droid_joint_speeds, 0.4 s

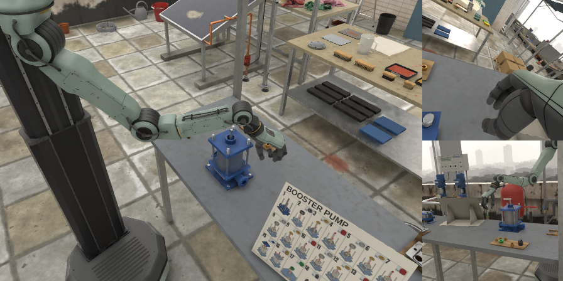R joints -46 36 69 1 -68 -1, 572 539 200, -1 1 -100, 69 73 0, 30, tips 20 32 149, 31 81 150, 8 81 150, -14 49 80. Torso joints 822. Base. Camera 1042 -252 1049, -54 53 -65, 70 71 0

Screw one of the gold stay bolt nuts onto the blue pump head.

[-0.01, 0.00, -0.01, 0.00, 0.00, 0.01, 0.74, 0.000, 0.000, 0.000, 0.000, 0.000, 0.000, 0.000, 0.000, 0.000, 0.000, 0.000, 0.000, 0.000, 0.133, 0.010, 0.377]
